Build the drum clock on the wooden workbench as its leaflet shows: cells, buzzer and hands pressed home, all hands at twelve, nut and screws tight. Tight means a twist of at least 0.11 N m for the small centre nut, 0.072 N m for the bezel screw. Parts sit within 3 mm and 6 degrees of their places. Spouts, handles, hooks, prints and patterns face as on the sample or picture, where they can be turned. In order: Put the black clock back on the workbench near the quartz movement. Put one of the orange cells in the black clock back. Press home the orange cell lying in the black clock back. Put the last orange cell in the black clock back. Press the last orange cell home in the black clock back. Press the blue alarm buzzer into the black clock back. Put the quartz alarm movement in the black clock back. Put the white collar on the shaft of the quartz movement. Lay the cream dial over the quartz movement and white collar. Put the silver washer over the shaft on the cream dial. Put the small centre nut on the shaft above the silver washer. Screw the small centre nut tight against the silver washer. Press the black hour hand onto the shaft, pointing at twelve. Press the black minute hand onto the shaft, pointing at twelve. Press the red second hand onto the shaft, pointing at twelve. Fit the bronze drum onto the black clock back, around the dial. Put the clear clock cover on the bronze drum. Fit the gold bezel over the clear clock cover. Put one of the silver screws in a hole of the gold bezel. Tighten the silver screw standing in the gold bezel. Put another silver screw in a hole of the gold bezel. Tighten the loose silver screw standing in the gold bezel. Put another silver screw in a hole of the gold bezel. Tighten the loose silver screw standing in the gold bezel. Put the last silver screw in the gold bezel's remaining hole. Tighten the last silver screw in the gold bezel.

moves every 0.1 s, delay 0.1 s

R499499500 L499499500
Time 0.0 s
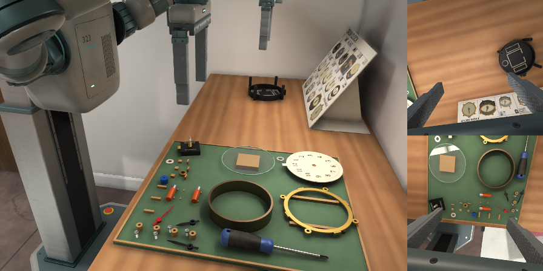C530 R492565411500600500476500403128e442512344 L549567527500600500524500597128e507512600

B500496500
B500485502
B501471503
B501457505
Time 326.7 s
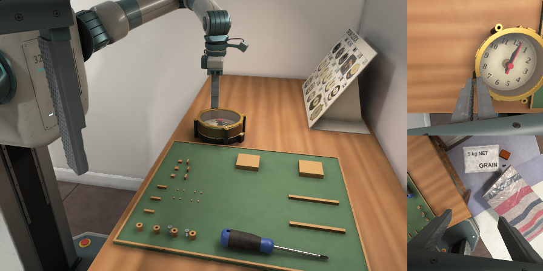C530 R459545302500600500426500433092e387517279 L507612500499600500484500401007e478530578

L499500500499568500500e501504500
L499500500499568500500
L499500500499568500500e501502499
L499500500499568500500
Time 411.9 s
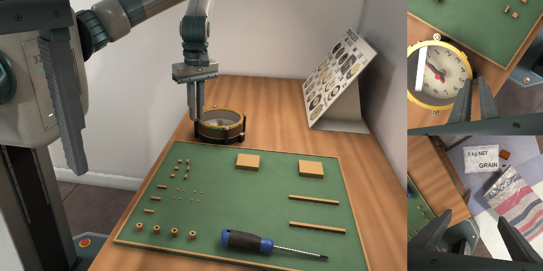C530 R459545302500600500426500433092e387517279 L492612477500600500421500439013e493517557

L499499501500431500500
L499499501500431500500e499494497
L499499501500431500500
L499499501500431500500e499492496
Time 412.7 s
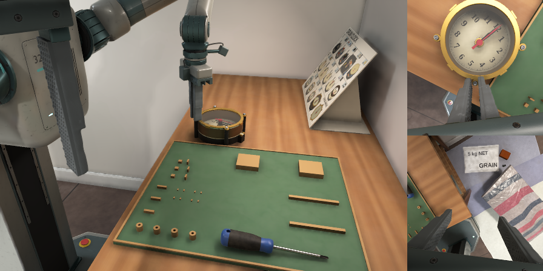C530 R459545302500600500426500433092e387517279 L492612477499600500552500414013e492513556

hold
L499499501500497500500
hold
hold
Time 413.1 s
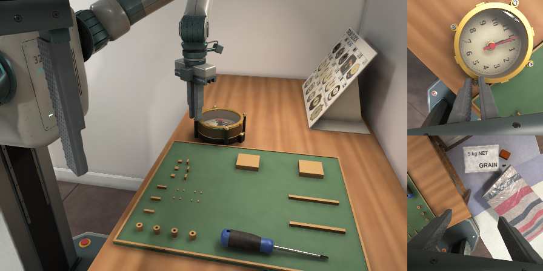C530 R459546302500600500426500433092e387517279 L492612477500600500570500429013e492511555

hold
L499500501500523500487
L499499501500546500500
L500500501500564500500e503509502
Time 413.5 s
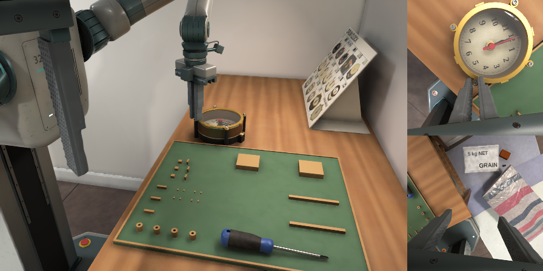C530 R459546302500600500426500433092e387517279 L492612477500600500567500426008e492512555

L500500501500570500500
L500500500499572500500e502507501
L500500501499573500500
L500500501499573500500e501506502
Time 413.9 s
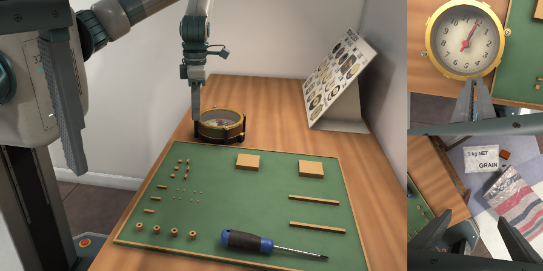C530 R459545302500600500426500433092e387517279 L492612477500600500499500400007e493515556

L500500501499573500500
L500500501499573500500e501506502
L500500501499573500500
L500500501499573500500e501506502
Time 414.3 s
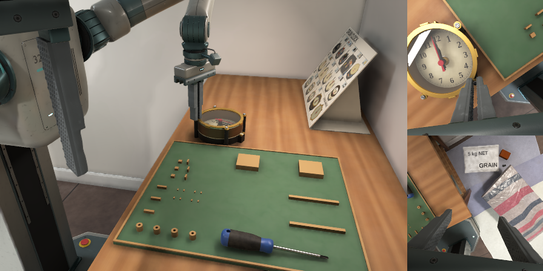C530 R459546302500600500426500433092e387517279 L492612477499600500426500432007e493516557

L500500501499573499500
L500500501499573499500e500505502
L500500501500573500500
L500500501500573500500
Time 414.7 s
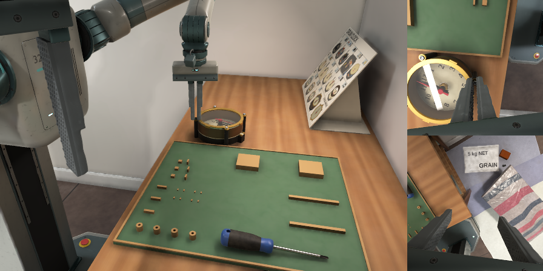C530 R459546302500600500426500433092e387517279 L492612477500600500400500508007e493519558

L500500501500573500500e502506500
L500500501500573500500
L500500501500573500500e502504499
L500500501499573500500
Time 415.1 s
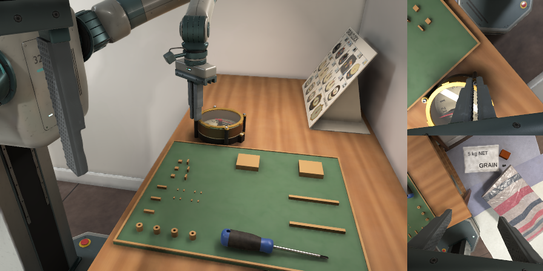C530 R459546302500600500426500433092e387517279 L492612477499600500438500579007e494520558

L500500501499573500500e501505500
L500500501499573500500
L500500501499573499500e501505499
L500500501499573499500
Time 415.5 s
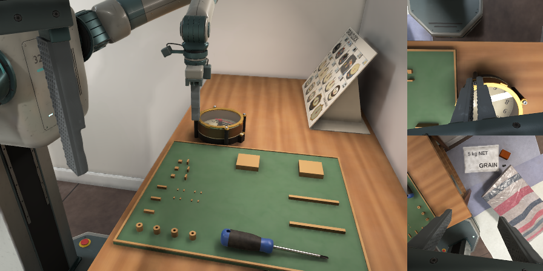C530 R459545302500600500426500433092e387517279 L492612477499600500515500599007e494522559

L500500501500569499500e501503501
L500500501500550500500
L499500501500528500500
hold
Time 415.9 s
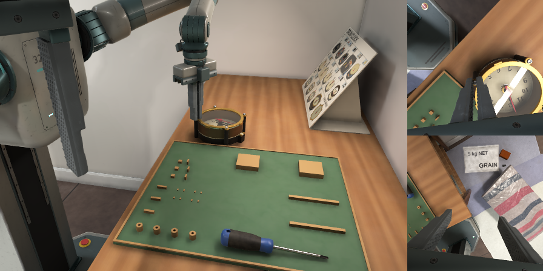C530 R459546302500600500426500433092e387517279 L492612477500600500579500562007e494523559

hold
hold
L499500501500501500500
hold
hold
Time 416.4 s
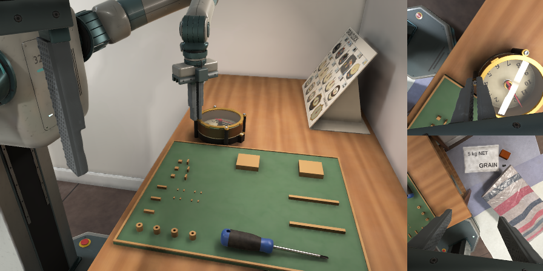C530 R459546302500600500426500433092e387517279 L492612477500600500584500554007e494524559

L499500501500500500538
hold
hold
hold
